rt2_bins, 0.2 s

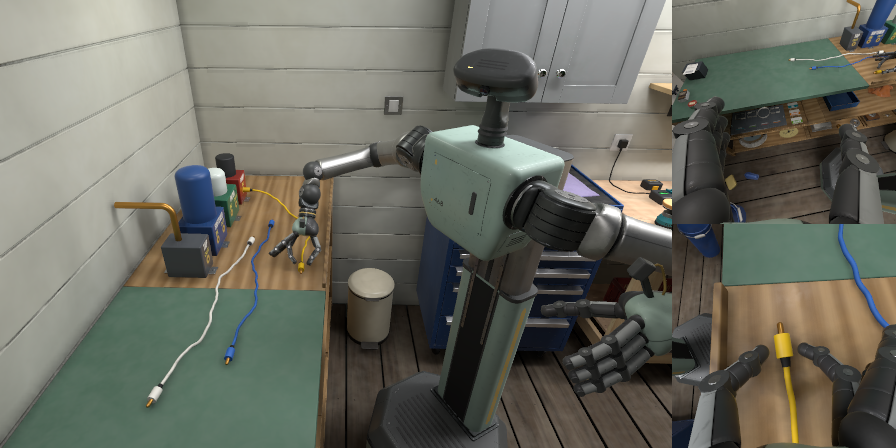R 401 -386 33, 38 50 -78, 86 -51 9, 32, tips 0 -27 145, 23 103 129, 0 23 147, -23 100 132. L 323 443 398, 70 -51 -50, -64 -75 -14, 126, tips 0 76 145, 23 -74 147, 0 -74 147, -23 -74 147. Base. Camera 818 657 840, -40 -76 -51, -89 46 1

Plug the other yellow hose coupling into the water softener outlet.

0 128 127 119 128 128 128 208 128 127 128 128 127 128 128 128 128 128 128 128 128 128 128 128 128 128 0 128 128 128 128 128 128 128 128 128 128 128 128 128 128 128
